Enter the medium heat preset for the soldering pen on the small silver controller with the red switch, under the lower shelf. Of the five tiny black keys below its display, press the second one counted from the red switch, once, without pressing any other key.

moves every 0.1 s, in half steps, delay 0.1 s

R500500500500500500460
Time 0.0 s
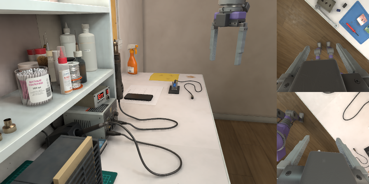C520 R567535413500600500447500585080e637459337 L552545256500600500447500585080e653463271

R486504503499504507460
R464512505496508518460
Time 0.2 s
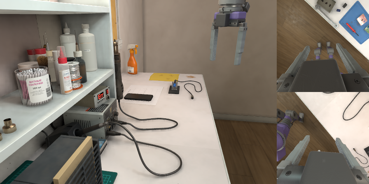C520 R566535413499600500447500585071e637459337 L552545256500600500447500585080e653463271

R440522506493512526460
R422528511493514530460
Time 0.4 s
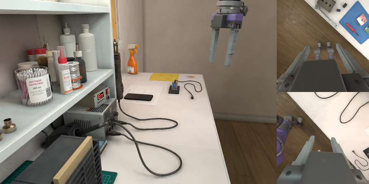C520 R561537413491600498451497587042e636459338 L552545256500600500447500585080e653463271

R412530514491516531465
R412528512492516533500
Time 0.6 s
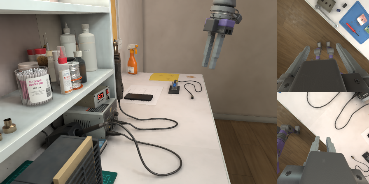C520 R552540415479598496456494590013e633458340 L552545256500600500447500585080e653463271

R412528512492516533500
R413528511492516533500
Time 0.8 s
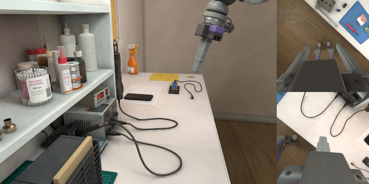C520 R542544416467594495463492593000e630458344 L552545256500600500447500585080e653463271

R414528513493516535500
R414528513493516535500
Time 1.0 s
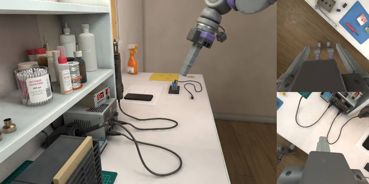C520 R533547417455589494470491595000e627458348 L552545256500600500447500585080e653463271

R414528513492516533500
R415528514492516533500
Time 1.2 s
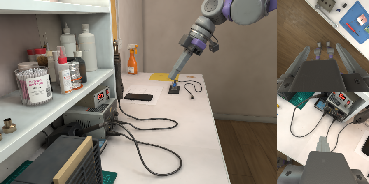C520 R523550419444583495477490597000e623458351 L552545256500600500447500585080e653463271

R415528514492514533500
R417528513492514533500
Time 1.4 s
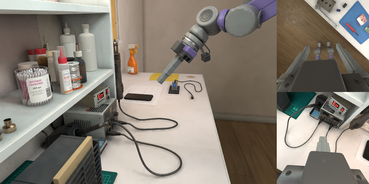C520 R514553420434575496484491598000e618459356 L552545256500600500447500585080e653463271

R417528513492516533500
R419528513492516533500
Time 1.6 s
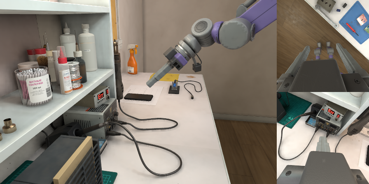C520 R504556422425566498491492599000e612461362 L552545256500600500447500585080e653463271

R425528512492516533500
R432524512492516533500
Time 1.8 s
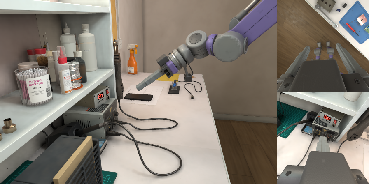C520 R495559423417556501498494600000e605464367 L552545256500600500447500585080e653463271

R446518510492514529500
R462514506496510522500
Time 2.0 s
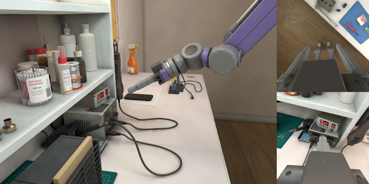C520 R488562425411545505504498600000e598468371 L552545256500600500447500585080e653463271

R479508504497506513500
hold
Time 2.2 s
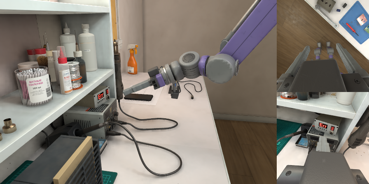C520 R485563425408538507507499600000e593471374 L552545256500600500447500585080e653463271

R500500500
R499500498500500500500
hold
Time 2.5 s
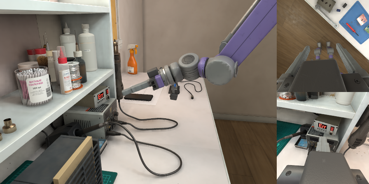C520 R485563425408538507508500600000e592472375 L552545256500600500447500585080e653463271

R500500500
R487504497
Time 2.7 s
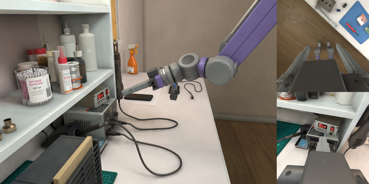C520 R484563425408538507508500600000e592472375 L552545256500600500447500585080e653463271

R467512492
R451520492
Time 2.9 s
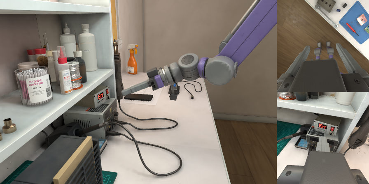C520 R483564425408538507508500600000e591472375 L552545256500600500447500585080e653463271

R444524493
R449522497
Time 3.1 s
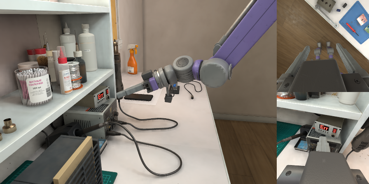C520 R478566424408538507508500600000e588475376 L552545256500600500447500585080e653463271

R457520504
R467516506
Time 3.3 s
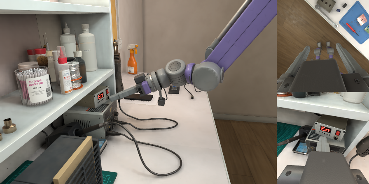C520 R472568424408538507508500600000e584477376 L552545256500600500447500585080e653463271

R479510507
R488506506
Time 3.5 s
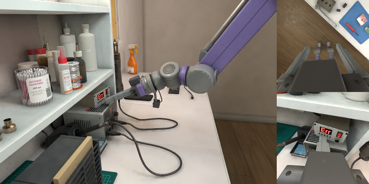C520 R468570424408538507508500600000e582480377 L552545256500600500447500585080e653463271

R491504505
R493504504
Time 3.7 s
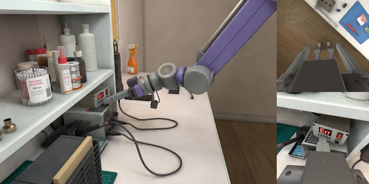C520 R467571425408538507508500600000e581481378 L552545256500600500447500585080e653463271

R493504504
R493506504
